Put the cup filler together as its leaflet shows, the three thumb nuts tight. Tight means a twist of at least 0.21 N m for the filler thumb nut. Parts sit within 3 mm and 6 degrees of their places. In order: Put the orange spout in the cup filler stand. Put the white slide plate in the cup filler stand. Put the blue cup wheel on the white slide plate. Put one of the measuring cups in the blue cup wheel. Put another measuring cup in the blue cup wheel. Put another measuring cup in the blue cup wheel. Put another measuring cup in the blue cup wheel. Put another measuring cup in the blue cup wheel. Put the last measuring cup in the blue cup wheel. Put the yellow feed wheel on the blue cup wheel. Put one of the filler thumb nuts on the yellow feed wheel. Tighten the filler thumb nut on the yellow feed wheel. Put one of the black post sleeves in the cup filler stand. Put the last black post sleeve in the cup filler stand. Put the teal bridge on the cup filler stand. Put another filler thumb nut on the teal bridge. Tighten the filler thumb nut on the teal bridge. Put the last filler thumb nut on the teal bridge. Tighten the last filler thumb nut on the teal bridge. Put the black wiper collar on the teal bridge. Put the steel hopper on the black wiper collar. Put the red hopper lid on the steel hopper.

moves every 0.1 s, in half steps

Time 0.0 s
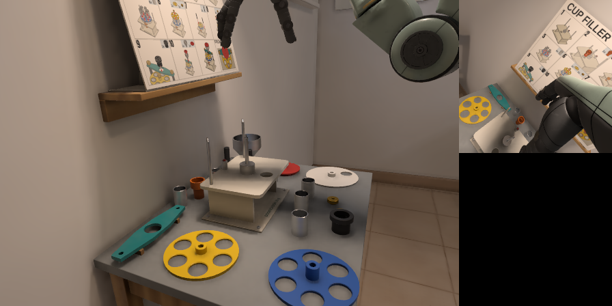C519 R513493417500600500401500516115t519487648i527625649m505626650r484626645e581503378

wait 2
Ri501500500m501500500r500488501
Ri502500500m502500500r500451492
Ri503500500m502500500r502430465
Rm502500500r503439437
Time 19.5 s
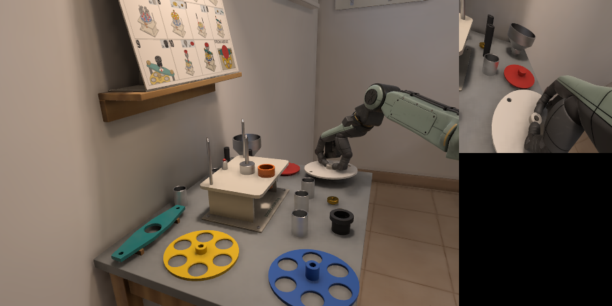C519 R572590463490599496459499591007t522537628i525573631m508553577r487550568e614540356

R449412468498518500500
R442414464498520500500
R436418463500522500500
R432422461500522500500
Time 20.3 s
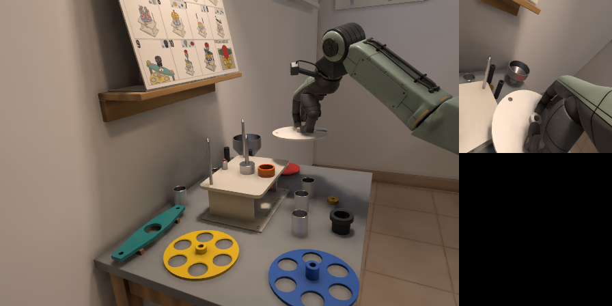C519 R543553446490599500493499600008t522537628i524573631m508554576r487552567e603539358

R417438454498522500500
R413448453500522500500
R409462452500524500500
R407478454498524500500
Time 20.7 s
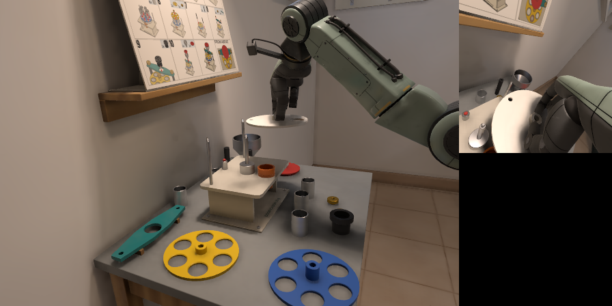C519 R524542435490599502511499599008t522537628i524573631m508554576r487552567e588535361

R412496461498520500500
R425510467498516500500
R447518478500512502500
R470518488500506502500
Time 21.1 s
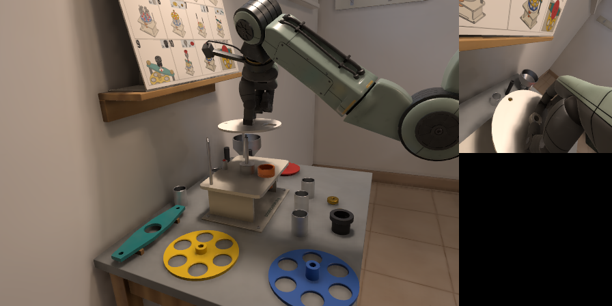C519 R508544428491600503525499597008t522537628i524573631m508554576r487552567e576530361

R489508496
hold
hold
hold
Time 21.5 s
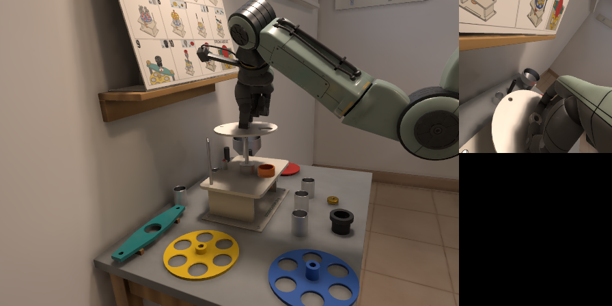C519 R506545428490599503525500597008t522537628i524573631m508554576r487552567e575530361

R500504500502500500500
R500506500
R500508500504500499500
R500508500504500499500
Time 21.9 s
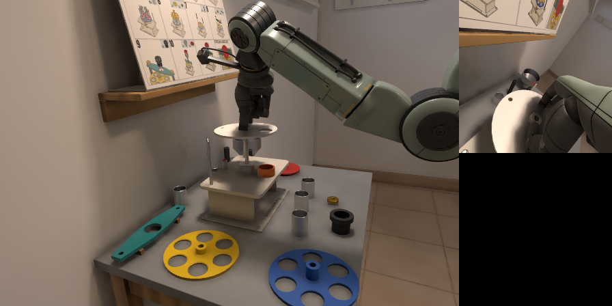C519 R506546428490599504525499597008t522537628i524573631m508554576r487552567e576530360

R502510500
R502514500502500500500
R500520500
R500524500
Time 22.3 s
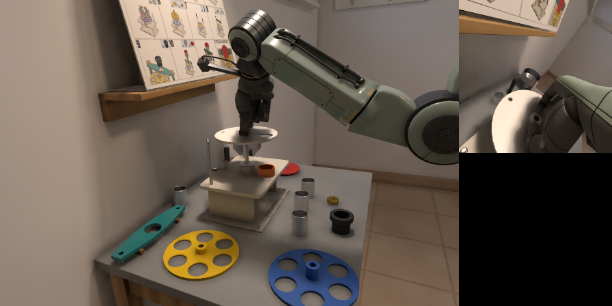C519 R506549428491599506525496597008t522537628i524573631m508554576r487552567e577531359

R500532500
R500540500
R500546498
R500546498
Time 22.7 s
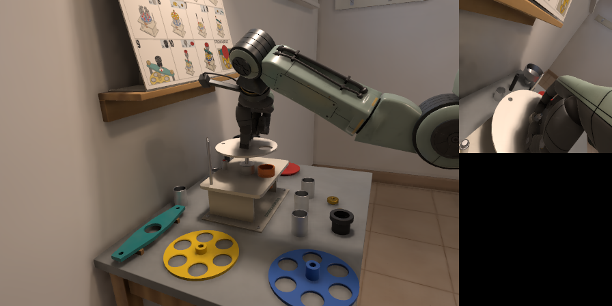C519 R506558428491599506525496597008t522537628i524573631m508554576r487552567e580533358

R500542500
R500534500t502514494i503484490
R502518500
hold
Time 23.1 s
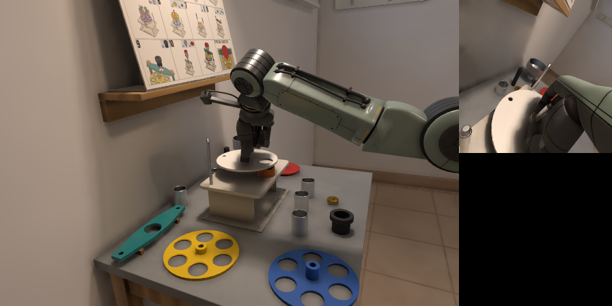C519 R506565428491599506525496597008t523536628i524573631m508554576r487552567e582534357

R500500500
hold
hold
R500502500500496500500
R500506500500494500500
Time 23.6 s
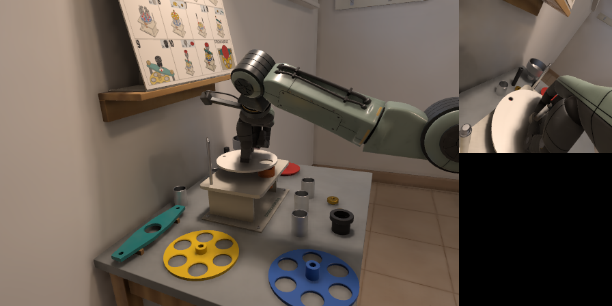C519 R506566428490599506524496597008t523536628i524573631m508554576r487552567e583534356

R500508500500496500500
R500508500
hold
R500502500
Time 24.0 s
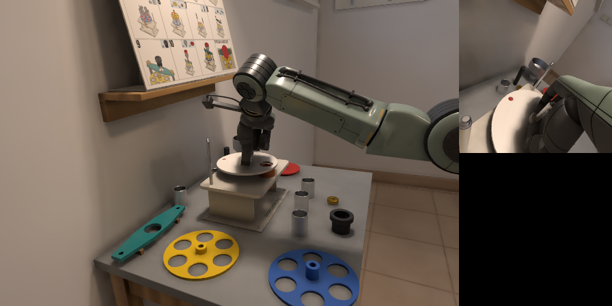C519 R506567428490599506522496597008t523536628i524573631m508554576r487552567e583534356

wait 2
Rt501507498i502491496
Rt499500500i500499500
Rt500499500i500501500
hold
Rt500499500i500501500
Rt500498500
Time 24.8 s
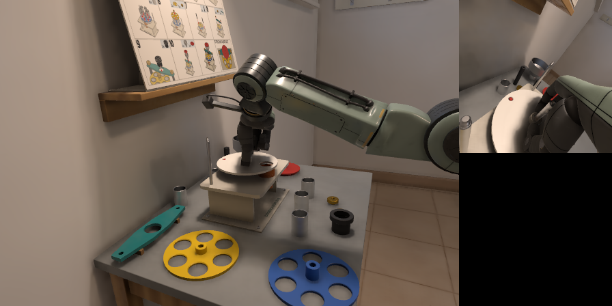C519 R506567428490599506522496597011t523535629i524575631m508554576r487552567e583534356

Rt500494500i499505500m500500501r500500501
Rt500493500i499508499m500499506r500498505
Rt500496500i499507499m500500507r500499506
Ri500503499m500500507r500499506
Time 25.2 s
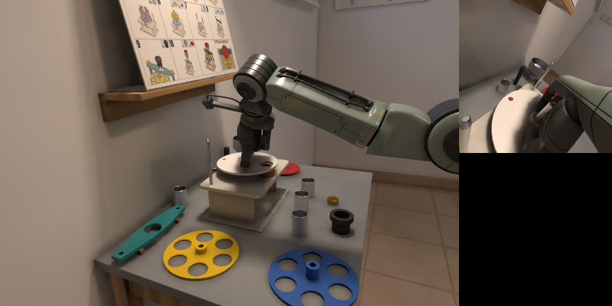C519 R506567428490599506522496597020t523529629i523583630m508553582r487551572e583534356

R500492500t499501500m500500507r500499506
R500478500i500499500m500499506r500498505
R500466500t500502500r500498505
R500458500m500500502
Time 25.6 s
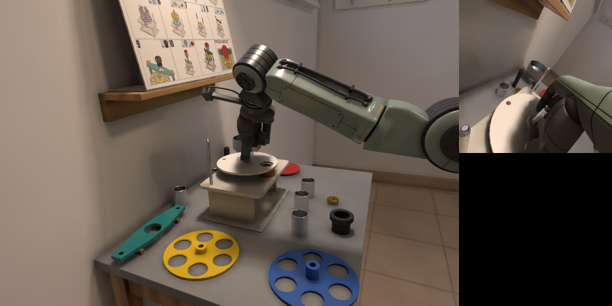C519 R506562428490599506522496597018t522530629i523582630m508552589r487549579e582534357

R500454500m500500501
R500450500
R500448498
R503446494
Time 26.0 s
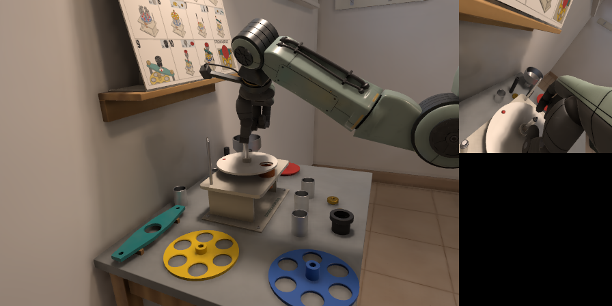C519 R507551428490599506522496597017t522531629i523582630m508552589r487548580e579532358

R509456485500498498500
R514470472500496498500
R518488459498494498500
R520504449498494498500
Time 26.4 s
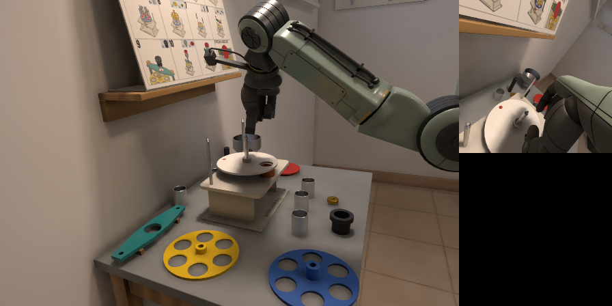C519 R509545422491599506519496598017t522531629i523582630m508552589r487548580e580533356

R518510450498494498500
R514512460498496498500
R509510475498498498500
hold
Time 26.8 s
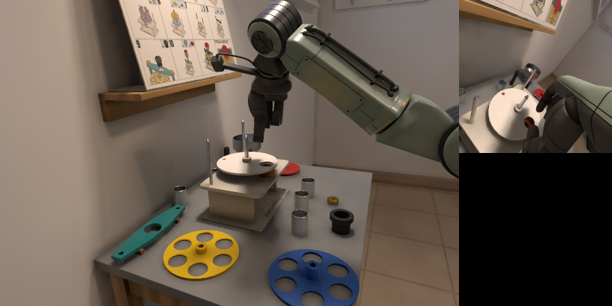C519 R513548413492600505516496599017t522531629i523582630m508552589r487548580e585535352

hold
hold
Rt500499501i500501502m500500501
Rt500494509i500510512m499501514
Rt501477519i502526520m498511538
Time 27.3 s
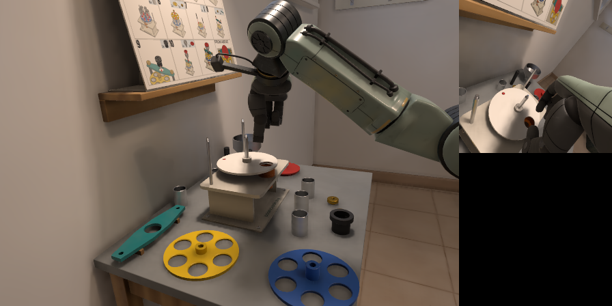C519 R512548413492600505516497599018t522531629i523583632m508552590r487548580e585535352

Rt501465518i503537516m499545555
Rt500468510i506531505m501569544
Rt497477501i507516499m502561522
Rt496489499i505505499m502530503
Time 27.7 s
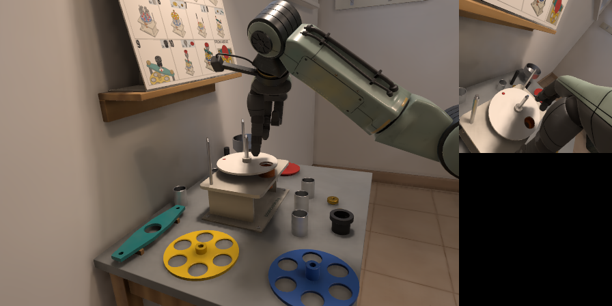C519 R512548413492600505516497599107t522492649i528621650m507614650r487548580e585535352

Rm501511500
Rm500504500
R503496494t500504501i500496501m500497500
R509490483t500508501i500492501m500491500
